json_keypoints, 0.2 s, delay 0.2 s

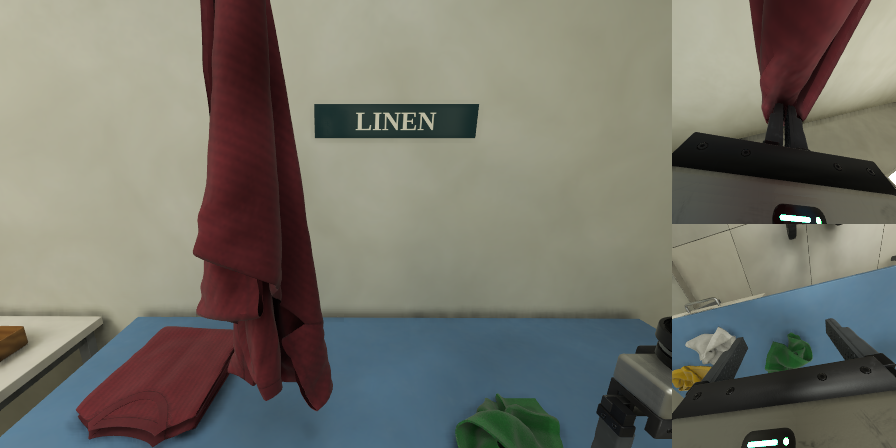R 350 -315 1101, 0 0 -100, 0 100 0, 110. L 536 115 1662, 87 44 23, -45 89 2, 5. Base. Head 0 15. Camera 134 0 1409, 97 0 -26, 0 -100 0
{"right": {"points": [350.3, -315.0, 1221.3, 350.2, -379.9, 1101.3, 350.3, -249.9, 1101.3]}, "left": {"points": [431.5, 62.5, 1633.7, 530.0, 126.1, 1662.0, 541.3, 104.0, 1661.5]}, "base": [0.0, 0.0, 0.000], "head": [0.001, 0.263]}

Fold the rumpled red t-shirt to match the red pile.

{"right": {"points": [350.2, -315.0, 1221.3, 350.1, -380.0, 1101.3, 350.2, -250.0, 1101.3]}, "left": {"points": [447.5, 64.4, 1626.9, 529.8, 146.3, 1659.3, 544.4, 128.4, 1659.0]}}
